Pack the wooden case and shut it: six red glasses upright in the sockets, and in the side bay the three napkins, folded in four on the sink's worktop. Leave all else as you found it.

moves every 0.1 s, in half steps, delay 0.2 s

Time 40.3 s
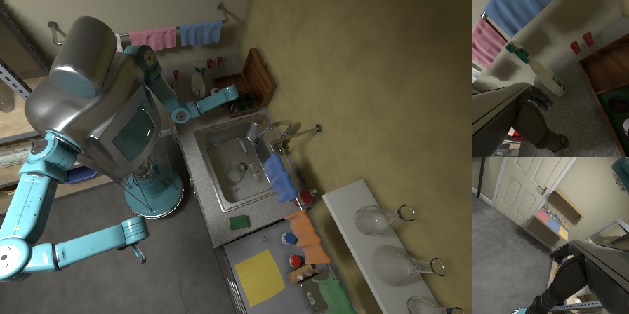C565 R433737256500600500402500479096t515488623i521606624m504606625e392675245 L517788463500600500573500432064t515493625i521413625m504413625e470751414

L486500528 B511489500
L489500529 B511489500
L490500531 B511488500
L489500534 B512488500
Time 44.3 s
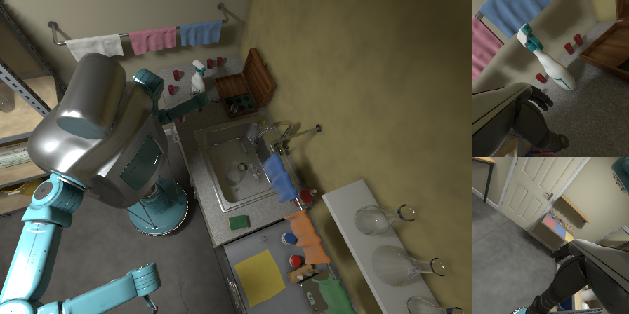C565 R446737225500600500402500479096t515488623i521606624m504606625e405675213 L488789454500600501541501409064t515493625i521413625m504413625e432759405

L440522478498518501500e406440525
L454532482497512499500e433450519
L465538487m500501500e456462520
L475542491t500499500i500501500e473474522
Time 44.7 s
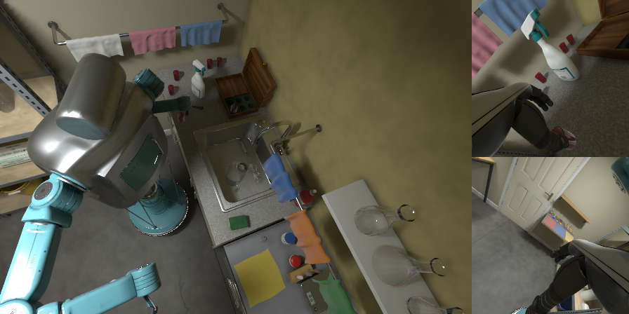C565 R445737224500600500402500479096t515488623i521606624m504606625e405675213 L472791448500600501523501403064t515493625i521414625m504413625e406747411

L484538495t500497500i500503500e489482526
L491536496t500499500i500502500m500501500e496488530
L495532498t500498500i500502500m500501500e503492526
L498528501t500499500i500499500e506496519
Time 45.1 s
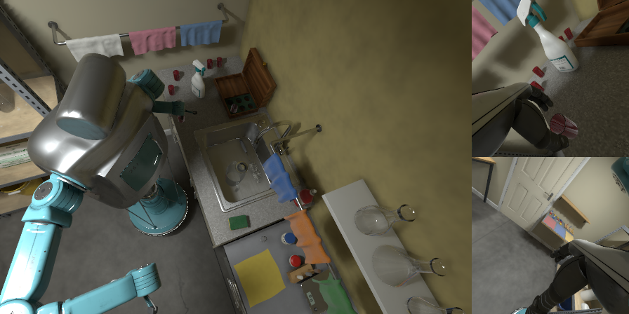C565 R446737224500600500402500479096t515488623i521606624m504606625e405675213 L466800446500600500521500402063t515492625i521415625m504414625e399741416

L500518500m500501500e504500511
Li500499500e503500505
hold
L500500500
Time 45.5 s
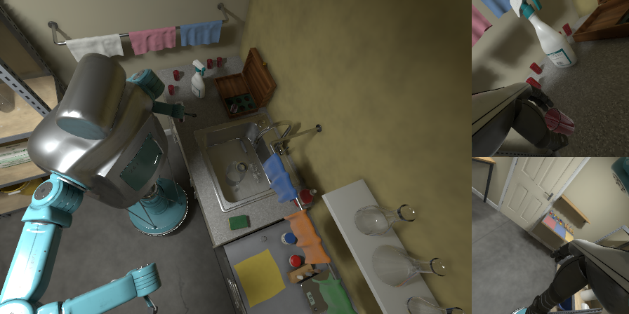C565 R446737224500600500402500479096t515488623i521606624m504606625e405675213 L466806446500600500521500402060t515490625i521416625m504415625e399740420

Lt500499500i500503500m500502500
Lt500496500i500505500m500505500
Li500505500
Lt500496500i500505500m500505500
Lt500496500i500505500m500505500
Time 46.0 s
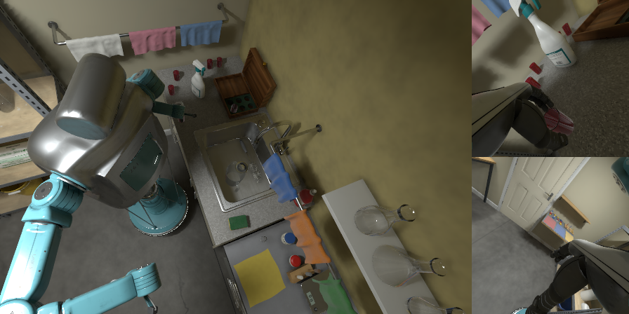C565 R446737224500600500402500479096t515488623i521606624m504606625e405675213 L466806446500600500521500402057t515489625i521418625m504417625e400740420

Lt500496500i500505500m500505500
Lt500496500i500505500m500505500
Lt500496500i500505500m500505500
Lt500496500i500505500m500505500
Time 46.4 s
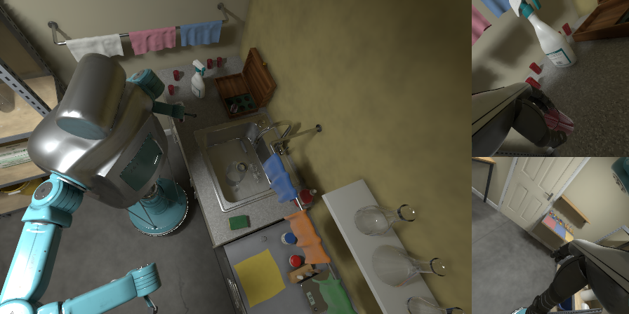C565 R446737224500600500402500479096t515488623i521606624m504606625e405675213 L466806446500600500521500402046t515485625i521424625m504423625e400740420

Lt500496500i500504500m500505500
Lt500495500i500505500m500505500
Lt500499500i500501500m499500500
Lt500493498i500503499m500501499
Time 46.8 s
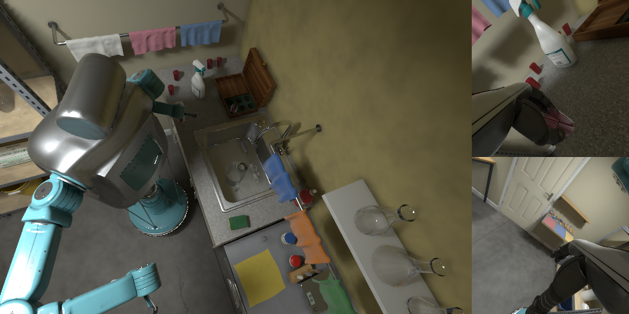C565 R446737224500600500402500479096t515488623i521606624m504606625e405675213 L466806446500600500521500402037t515481625i521429625m504429625e400740420

Lt501487497i500507498m500503498
Lt501483496i499510497m501505498
Lt501485497i499510498
Lt501485497i499510498m500506499
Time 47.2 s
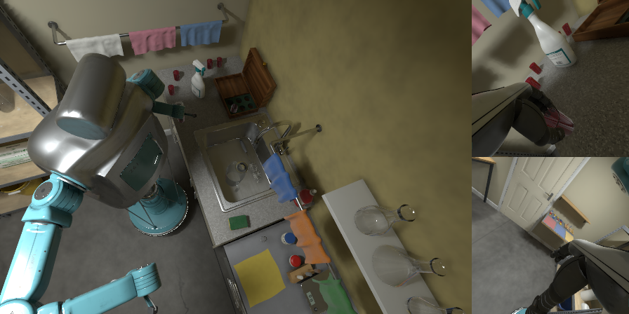C565 R446737224500600500402500479096t515488623i521606624m504606625e405675213 L466806446500600500521500402034t515479624i521430625m504430625e400740420

hold
hold
hold
L503486501e501494518
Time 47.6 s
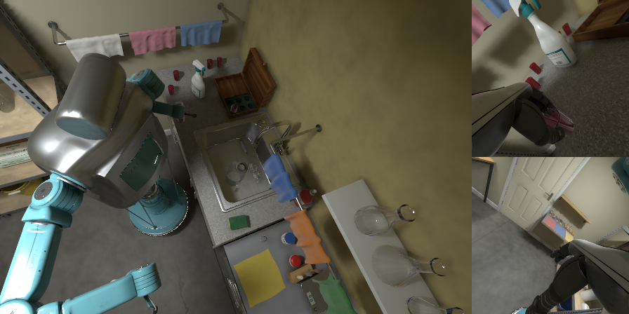C565 R446737224500600500402500479096t515488623i521606624m504606625e405675213 L466806446500600500521500402034t515479624i521430625m504430625e400740420

L505470502e503488535
L510462506501502502500e507490533
L515464506e510498522
L525464509500504500500
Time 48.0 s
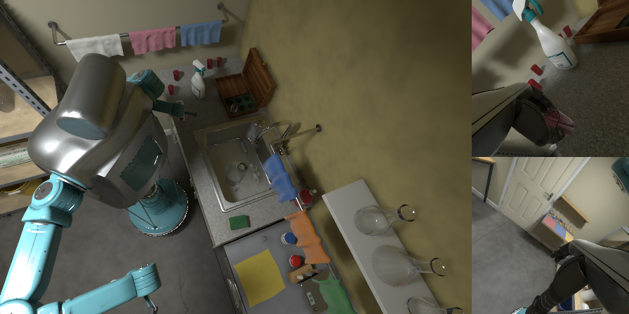C565 R446737224500600500402500479096t515488623i521606624m504606625e405675213 L467802446500600500521500402034t515479624i521430625m504430625e400739424

L535462510500506500500
L544460512500506500500
L549462514500508500500
L554464518500510500500
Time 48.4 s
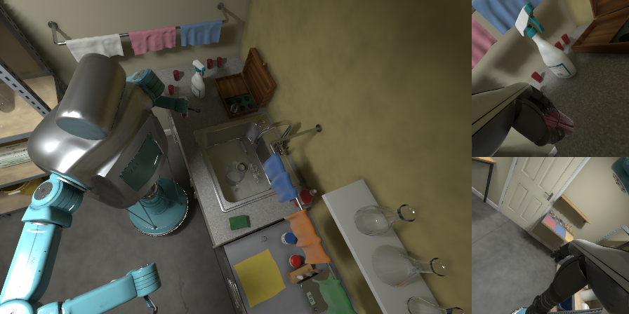C565 R446737224500600500402500479096t515488623i521606624m504606625e405675213 L472794448500600500517500402034t515479624i521430625m504430625e403739428

L560468517500510500500
L570476518500512500500
L581484522500516500500
L589490524500520500500
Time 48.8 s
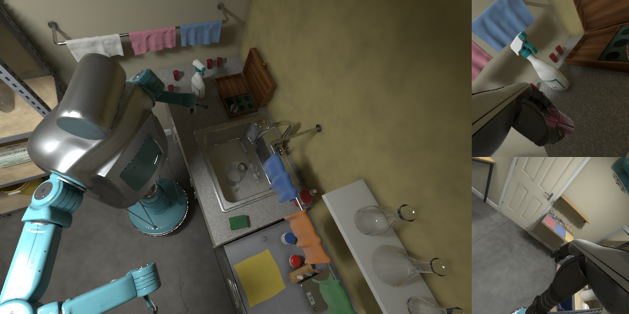C565 R445737224500600500402500479096t515488623i521606624m504606625e405675213 L484787451500600500511500401034t515479624i521430625m504430625e413743434

L593492524500520500500
L594492526500520500500
L596494525500520500500
L596494525501520497500
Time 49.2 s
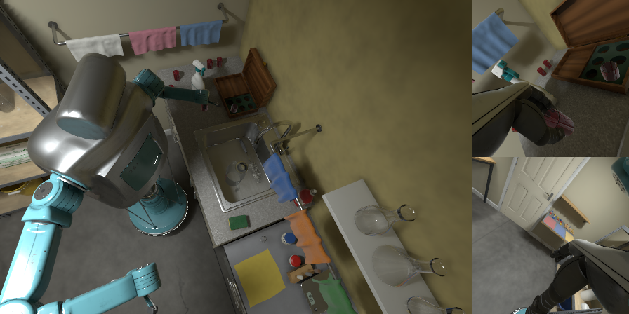C565 R446737224500600500402500479096t515488623i521606624m504606625e405675213 L503785456499600500497500400034t515479624i521430625m504430625e428746440

L595494523501520497500e571488525
L595494523500522500500
L594494526500522500500
L594494526501520497500
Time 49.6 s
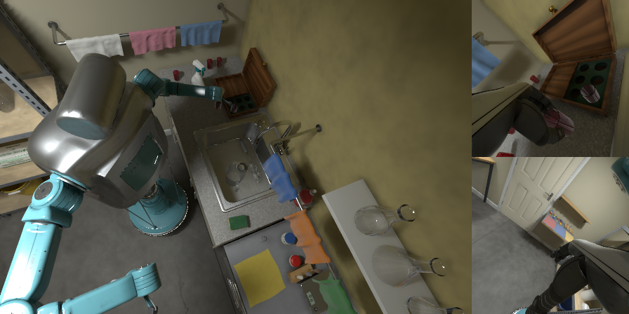C565 R446737224500600500402500479096t515488623i521606624m504606625e405675213 L524784461499600500482500402034t515479624i521430625m504430625e445745445

L593494524501520497500
L590496521499518498500
L585500521499516498500
L572506519501512497500
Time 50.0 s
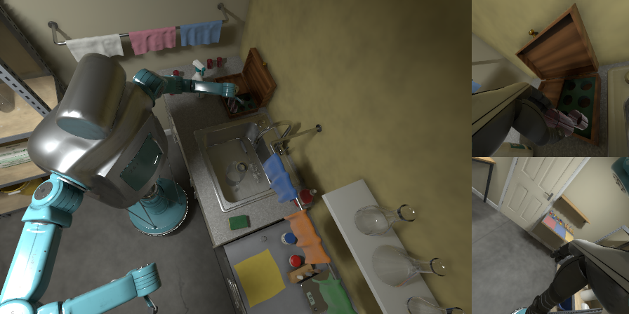C565 R446737224500600500402500479096t515488623i521606624m504606625e405675213 L543782467499600500468500405034t515479624i521430625m504430625e460741448

L561510519502508499500
L545516516
L535520513
L523526508
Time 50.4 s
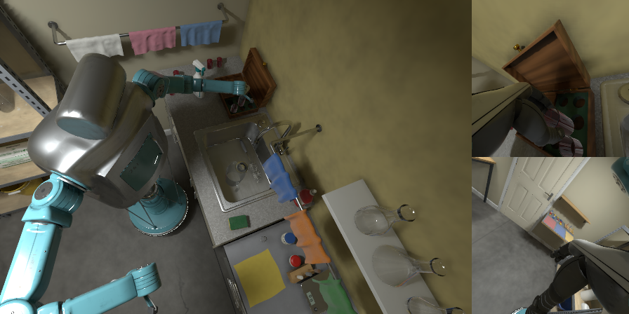C565 R446737224500600500402500479096t515488623i521606624m504606625e405675213 L558784471499600500461500408034t515479624i521430625m504430625e474737447

L514530504t500485497
L507532501
L502532499
L500532500
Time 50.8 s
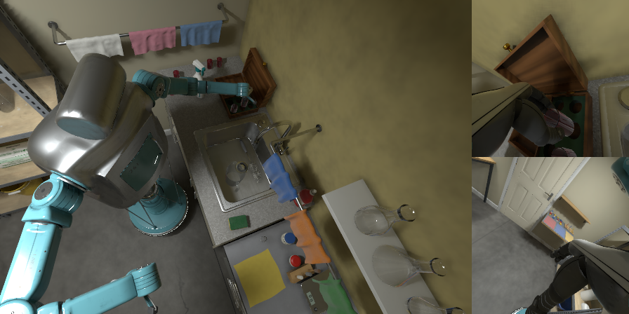C565 R446737224500600500402500479096t515488623i521606624m504606625e405675213 L563790473499600500461500408034t515479624i521430625m504430625e480737444

L500530500
L500520500
hold
hold
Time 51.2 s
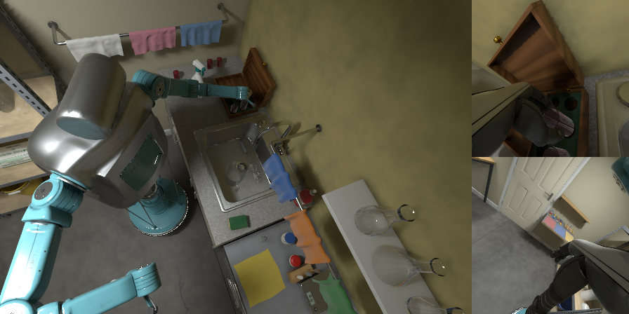C565 R446737224500600500402500479096t515488623i521606624m504606625e405675213 L563796473499600501461500408034t515479624i521430625m504430625e480738442

hold
L497502504
L495504507
L495508507
L499510503
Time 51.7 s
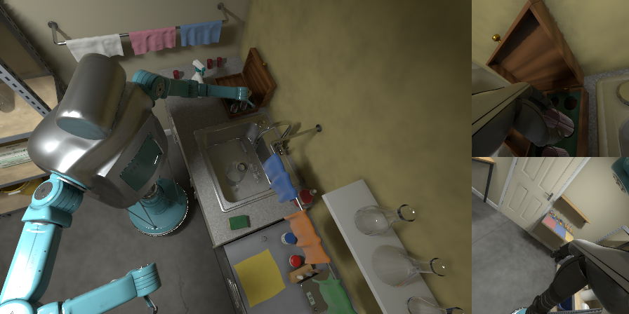C565 R446737224500600500402500479096t515488623i521606624m504606625e405675213 L562797473500600501461500408034t515479624i521430625m504430625e480738442

L500514500
L500514500
L500514500
L500516500
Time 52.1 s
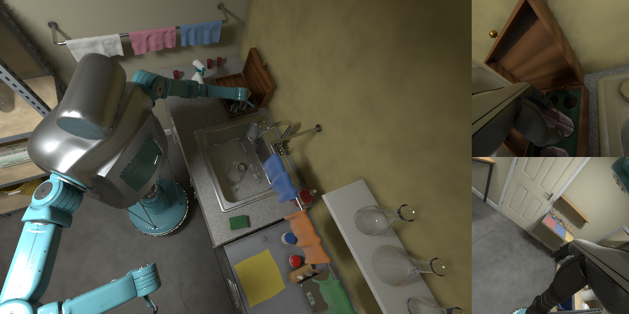C565 R446737224500600500402500479096t515488623i521606624m504606625e405675213 L562799474499600501461500408034t515479624i521430625m504430625e480739441

L500516500
L500516500
hold
hold
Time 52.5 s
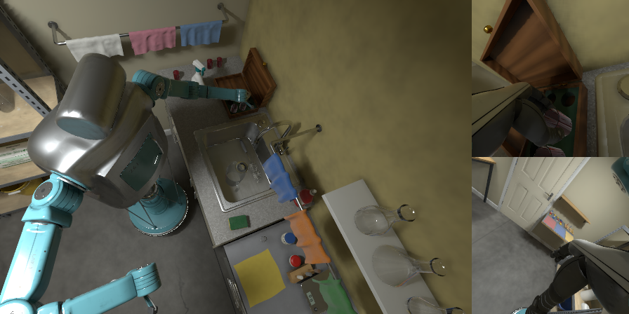C565 R446737224500600500402500479096t515488623i521606624m504606625e405675213 L562803474499600501461500408034t515479624i521430625m504430625e481739440

L499500498
hold
Lt501489498i500508498m501504498
Lt500496500i500503500m500502500
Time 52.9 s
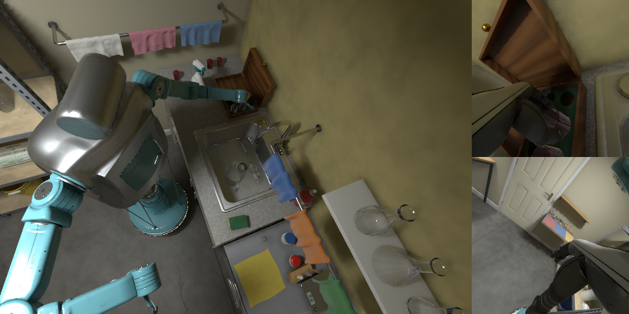C565 R446737224500600500402500479096t515488623i521606624m504606625e405675213 L562804474500600501461500408034t515479624i521430625m504430625e481739440

Lt500501500i500499500m500499500
Lt500501500i500498500
Lt500501500i500498500m500498500
Lt500502500i500498500m500497500
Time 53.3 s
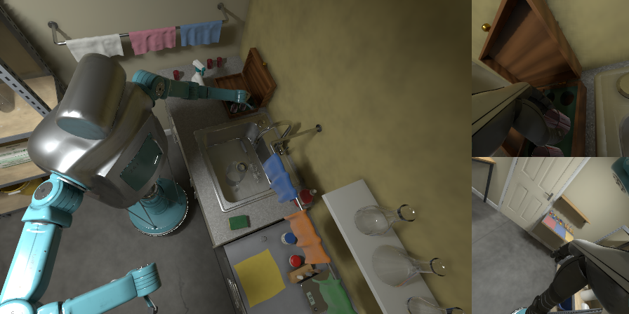C565 R446737224500600500402500479096t515488623i521606624m504606625e405675213 L562804474500600501461500408037t514481624i521429625m504429625e481739440

Lt500505500i500494500m500492500
Lt500508500i500491500m500491500
Lt501505500
hold
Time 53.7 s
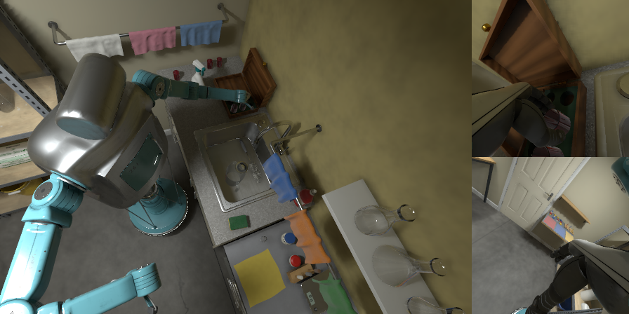C565 R446737224500600500402500479096t515488623i521606624m504606625e405675213 L562803474500600501461500408044t514484624i521425625m504424626e481739440

hold
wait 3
L501484502e496492514
L501466502
L497456502
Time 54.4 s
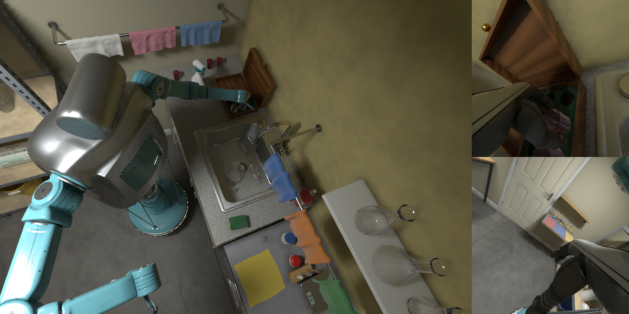C565 R446737224500600500402500479096t515488623i521606624m504606625e405675213 L562803474500600501461500408054t515488624i521419625m504419626e481739440

L489458501498502501500
L491472500
hold
L500500500
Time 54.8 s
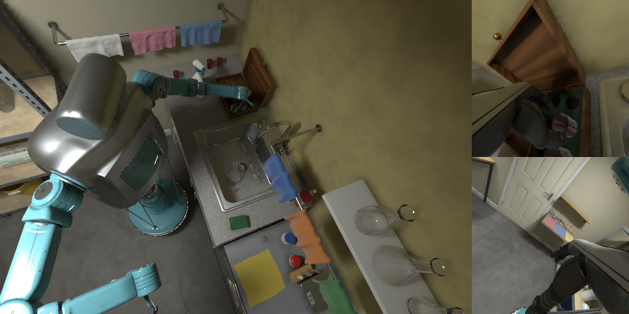C565 R446737224500600500402500479096t515488623i521606624m504606625e405675213 L561796474499600500460500408054t515488624i521419625m504419626e478738444

hold
L498496501
L483474503504504503500
L468450504506508506500
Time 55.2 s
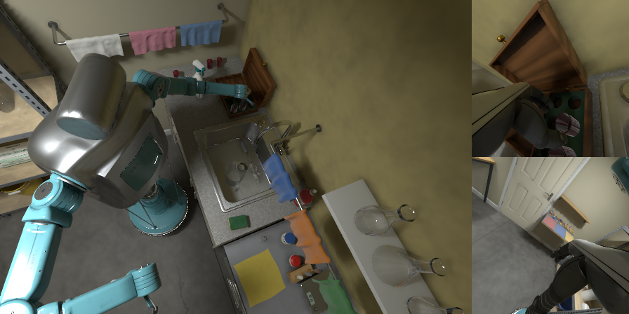C565 R446737224500600500402500479096t515488623i521606624m504606625e405675213 L561794474499600500460500408054t515488624i521419625m504419626e478737445

L455438505504510507500
L448434506502510508500
L445434508502512508500
L445434508504512507500i500499500m500499500
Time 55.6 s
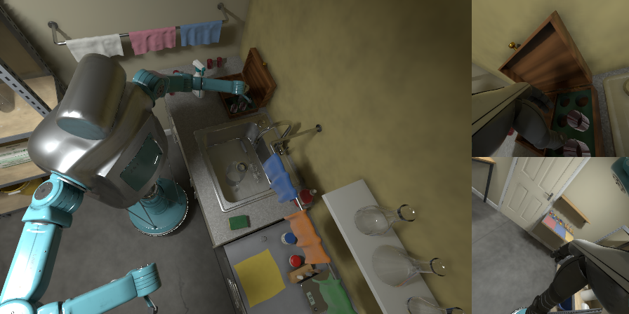C565 R446737224500600500402500479096t515488623i521606624m504606625e405675213 L555785475496600503455501411054t515488624i521419625m504419626e471736450

L443436509505512509500
L441438512503512510500
L436440517502512508500
L432442522504512507500
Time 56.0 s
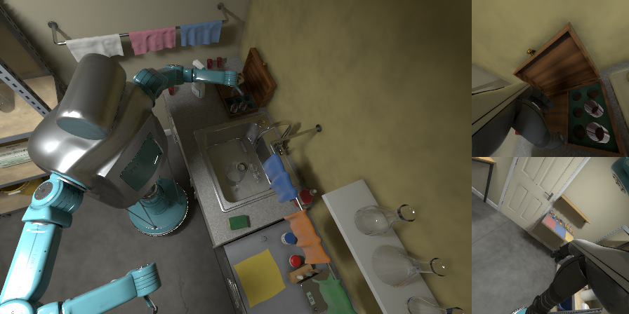C565 R446737224500600500402500479096t515488623i521606624m504606625e405675213 L543772477492599506448501415055t515488624i521418625m504418626e461732457

L429444528506514506500e438482516
L428446531505514509500
L428446531505514509500
L428446531504514507500
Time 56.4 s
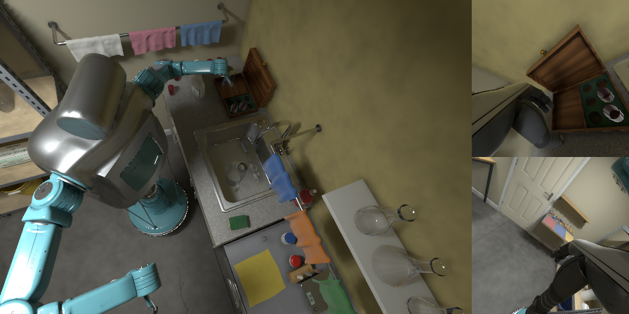C565 R446737224500600500402500479096t515488623i521606624m504606625e405675213 L529759481488599510440501420055t515488624i521418625m504418625e448729461

L425446530506514506500
L427448529506512506500
L431454529504512507500
L438464528504510507500e451484495
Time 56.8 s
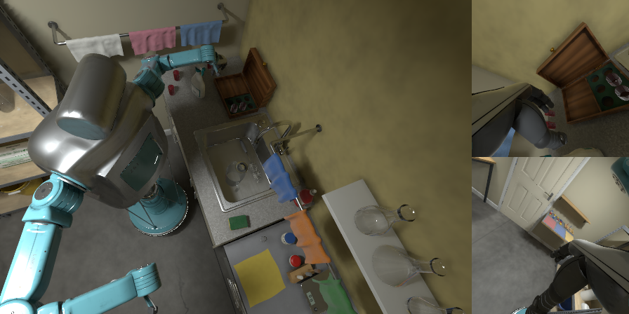C565 R446737224500600500402500479096t515488623i521606624m504606625e405675213 L513747488485598515431501427055t515488624i521418625m504418625e435727461

L449480524503508505500
L459496521
L465510519
L469518517e478520478
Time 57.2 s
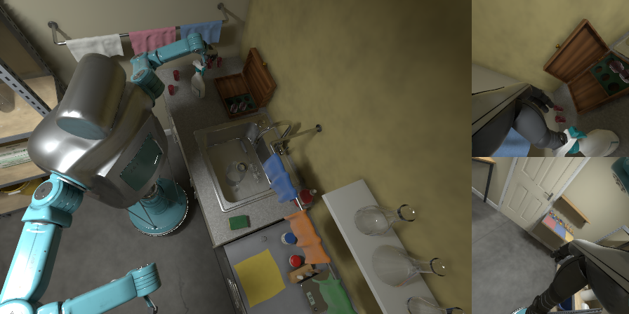C565 R446737224500600500402500479096t515488623i521606624m504606625e405675213 L500740493483597519426500433055t515488624i521418625m504418625e425724459

L474522515e490532474
L478526514i500501500m501501500e491528475
L483528511
L487530510t500499500
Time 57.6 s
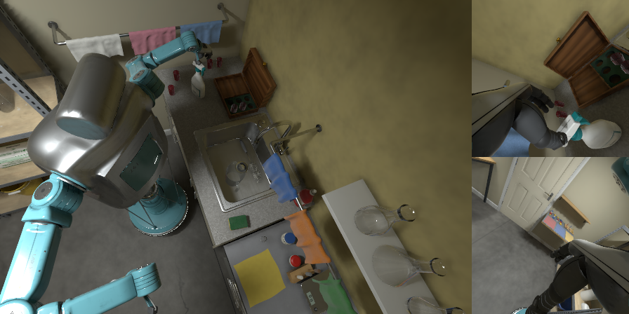C565 R446737224500600500402500479096t515488623i521606624m504606625e405675213 L493743497483597519426500433055t515488624i521418625m504418625e421728455

L490532508t500495500i500503500m500502500
L492534507t500498500i500502500
L495534507t500495500i500503500
L495532507t500501500i499500500
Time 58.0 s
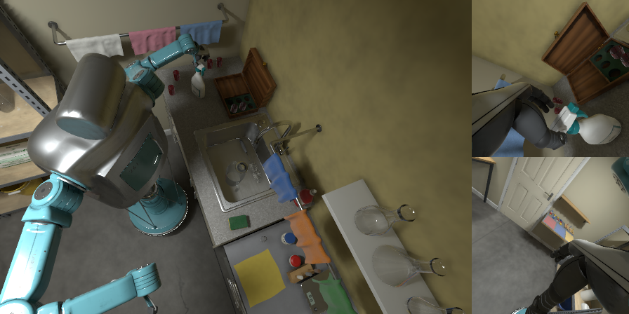C565 R446737224500600500402500479096t515488623i521606624m504606625e405675213 L490749499482597519426500433053t515487624i521419625m504419626e418731451

L497520504i500499500
L498508501i500499500
hold
hold
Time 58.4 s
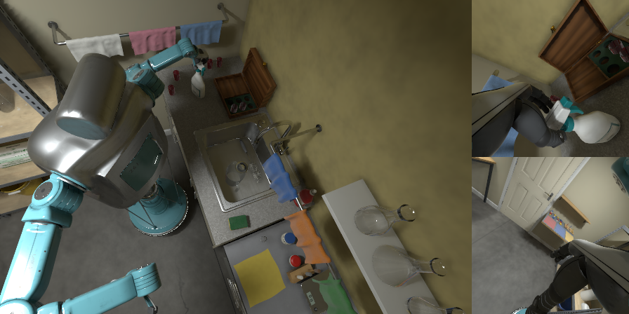C565 R446737224500600500402500479096t515488623i521606624m504606625e405675213 L489755501482597519426500433049t515485624i521421625m504420626e417733449

Lt500497500i500503500m500503500
Lt500495500i500505500m500505500
Li500505500m500505500
Lt500495500i500505500m500505500
Lt500496500i500505500m500505500
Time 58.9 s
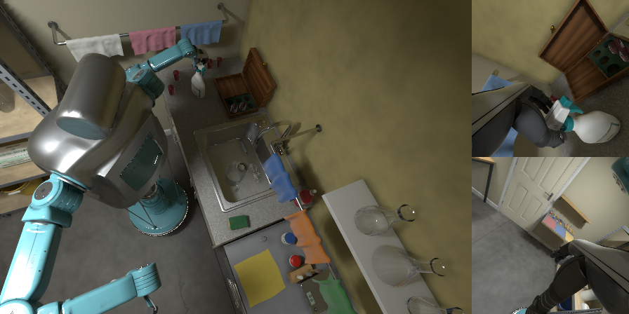C565 R446737224500600500402500479096t515488623i521606624m504606625e405675213 L489755501482597519426500433046t515484624i521423625m504423626e417733449

Lt500496500i500505500m500505500
Lt500496500i500505500m500505500
Lt500496500i500505500m500505500
Lt500496500i500505500m500505500
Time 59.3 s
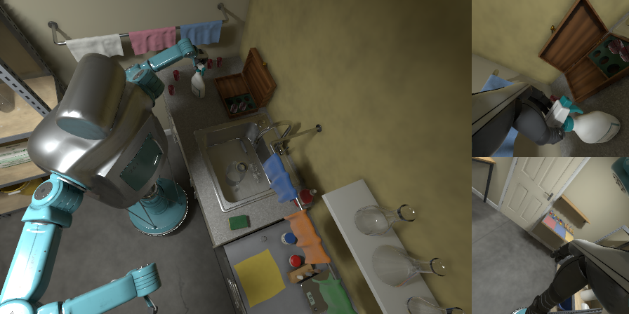C565 R446737224500600500402500479096t515488623i521606624m504606625e405675213 L489755501482597519426500433035t515479624i521429625m504429626e417733449

Lt500495500i500505500m500506500
Lt500495500i500505500m500506500
Lt499495500i500505500m500506500
Lt500499500i500501500m500501500
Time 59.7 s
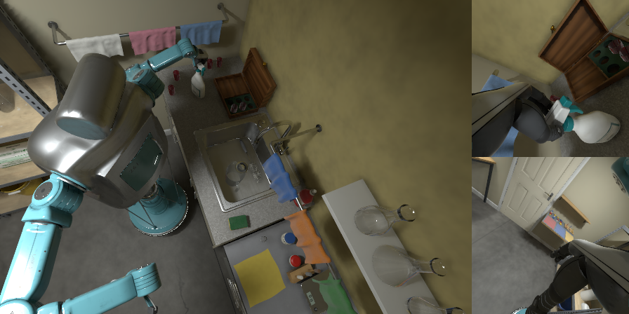C565 R446737224500600500402500479096t515488623i521606624m504606625e405675213 L489755501482597519426500433025t516474625i521435626m504435626e417733449

Lt501485496i500509497m500505498
Lt503471489i499517493m500509495
Lt504462482i499524489m500514493
Lt504463483
Lt504463483i497524489m501515494
hold
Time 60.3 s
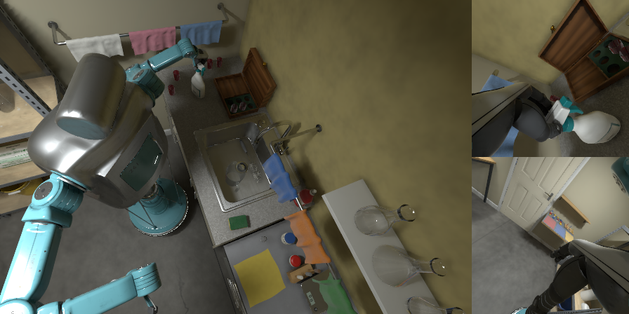C565 R446737224500600500402500479096t515488623i521606624m504606625e405675213 L489755501482597519426500433018t516471624i523438625m504438625e417733449

Li491520491
hold
Lt508460481i491519491
hold
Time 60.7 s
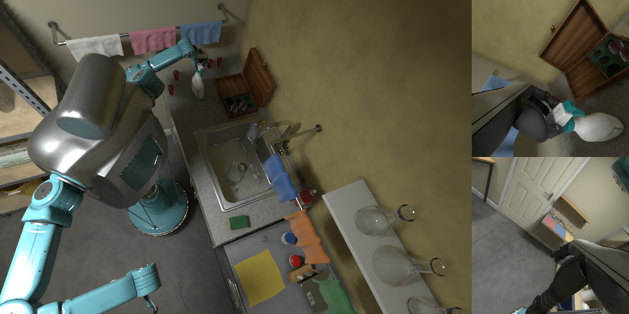C565 R446737224500600500402500479096t515488623i521606624m504606625e405675213 L489755501482597519426500433018t514472625i529442624m506437626e417733449

hold
L497492499
L497484499t507463482i501524489
L500476500
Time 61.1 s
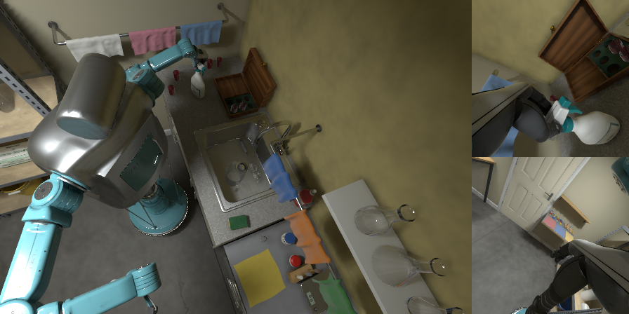C565 R446737224500600500402500479096t515488623i521606624m504606625e405675213 L489755501482597519426500433017t515471624i519438625m505438626e417733449

L502470499502502499500t503464483i501526489m500512494
L501464497
L499466498t499464483i500527488
L501478497
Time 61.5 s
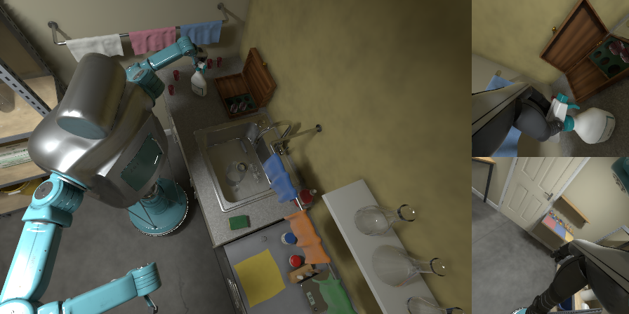C565 R446737225500600500402500479096t515488623i521606624m504606625e405675213 L489752501483597519425500433017t521470624i520437625m505440625e417732450

L502488499
hold
hold
L499496498
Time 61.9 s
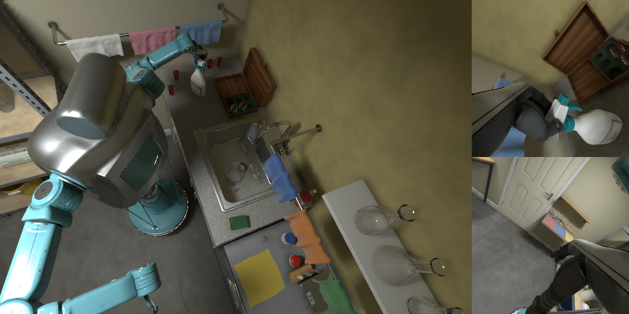C565 R446737225500600500402500479096t515488623i521606624m504606625e405675213 L489748501483597520425500434017t518470624i520437626m504439626e417731451

Le509512495
Le519526489
Lt501464483m501513493e524530486
L502494495500502500500
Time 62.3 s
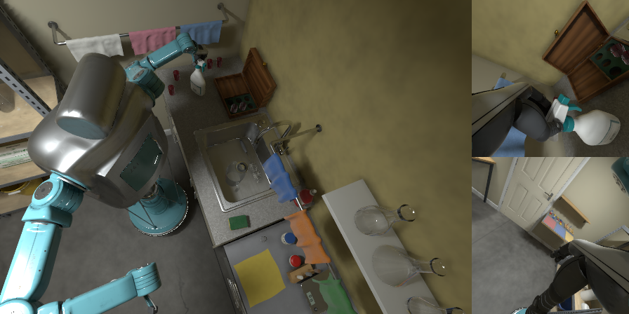C565 R446737225500600500402500479096t515488623i521606624m504606625e405675213 L488748501483597520425500434017t518470624i520437626m504439626e418732451

L504494486500506500500t500464483e508510493
L509494475500510500500
L514494467500516500500
L518492458498522501500
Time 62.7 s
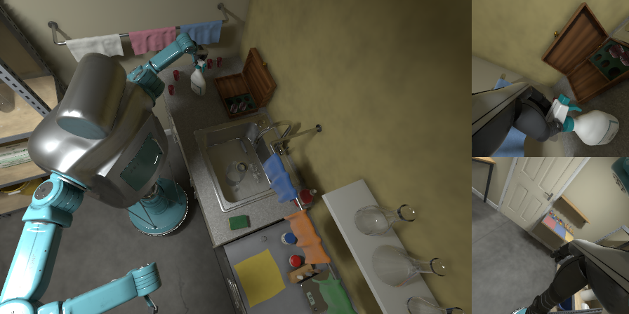C565 R446737225500600500402500479096t515488623i521606624m504606625e405675213 L489748500483597520424500435017t518470624i520437626m504439625e421736448

L522492449498528501500
L525492443500532500500t500465484
L528494439500534500500
L530494435500536500500
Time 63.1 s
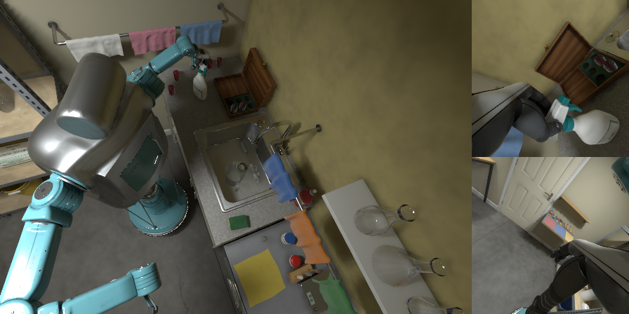C565 R446737225500600500402500479096t515488623i521606624m504606625e405675213 L493748491486597522415500447017t517470624i520437626m504438625e420737447

L532492434500536500500
L533492436500536500500
L534494438500536500500
L533494436499536498500
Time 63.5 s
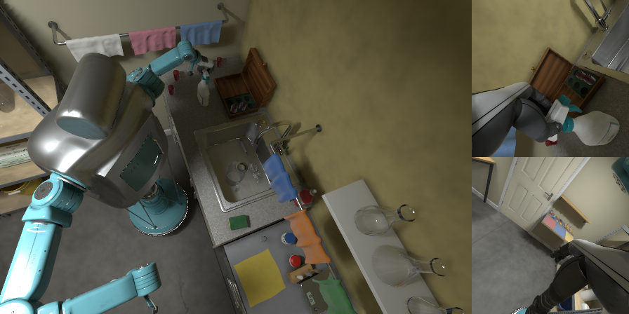C565 R446737225500600500402500479096t515488623i521606624m504606625e405675213 L499748478492597525404500471017t516470624i520437625m504438625e420737447

L533492436497536499500
L533492436498536501500
L534494438500536500500
L534494438500536500500
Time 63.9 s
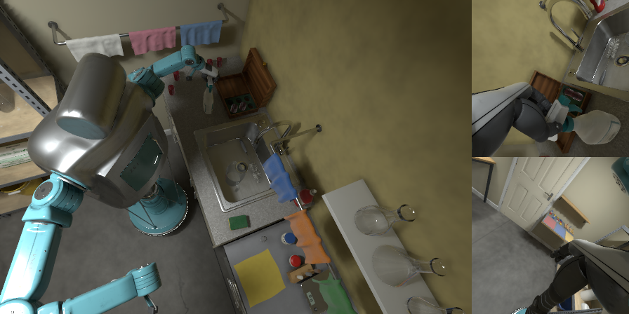C565 R446737225500600500402500479096t515488623i521606624m504606625e405675213 L507747465499597526400500497017t516470624i520437625m504438625e422737448

L533494436499536498500
L531494437499536498500
L530494438500534500500
L530494438500534500500t500464484
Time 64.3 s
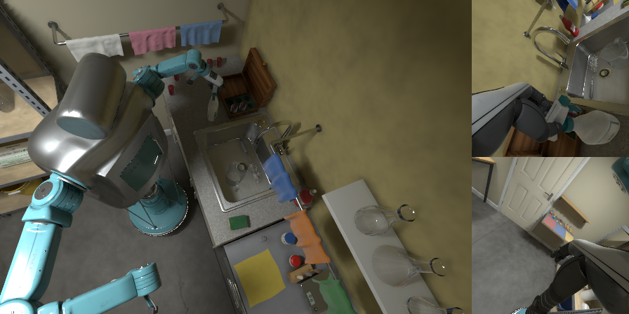C565 R446737225500600500402500479096t515488623i521606624m504606625e405675213 L514747452506597525403500523017t516470624i520437625m504438625e427736451

L529494436500536500500
L529494436499536498500
L526494435499536498500
L525494434500536500500
